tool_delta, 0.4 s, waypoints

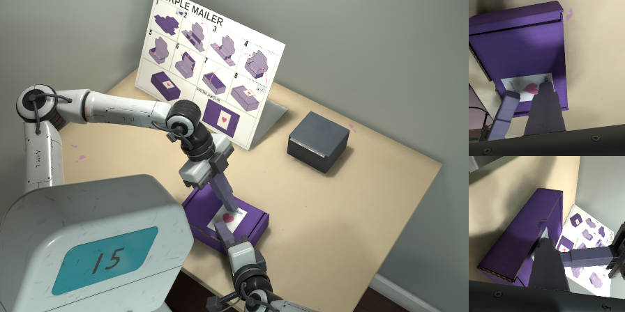R -45 1020 601, -34 35 87, -14 -94 33, 0. L -22 1016 660, 36 91 -23, 54 0 84, 0. Base. Camera 1087, -1 78 62, 100 1 0

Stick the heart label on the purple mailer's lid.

R501516484501501501501 L499499481500500500500 B500500500
